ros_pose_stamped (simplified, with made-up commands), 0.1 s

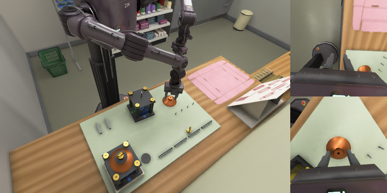R 487 64 54, 0 0 -100, 83 55 0, 54. L 357 297 161, 0 0 -100, 94 -34 0, 29. Base. Camera 712 -543 818, -36 51 -78, 77 64 6
right_pose: {position: {x: 0.4874, y: 0.0636, z: 0.0540}, orientation: {x: 0.473, y: 0.881, z: 0.001, w: 0.002}}
right_gripper: {position: 0.0537}
left_pose: {position: {x: 0.3565, y: 0.2971, z: 0.1607}, orientation: {x: -0.819, y: -0.574, z: 0.000, w: 0.000}}
left_gripper: {position: 0.0294}
base: {forward: 0.0000, left: 0.0000, turn_left: 0.000}

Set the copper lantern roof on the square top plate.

right_pose: {position: {x: 0.4873, y: 0.0640, z: 0.0517}, orientation: {x: 0.473, y: 0.881, z: 0.001, w: 0.002}}
left_pose: {position: {x: 0.3561, y: 0.2970, z: 0.1609}, orientation: {x: -0.819, y: -0.574, z: 0.000, w: 0.000}}
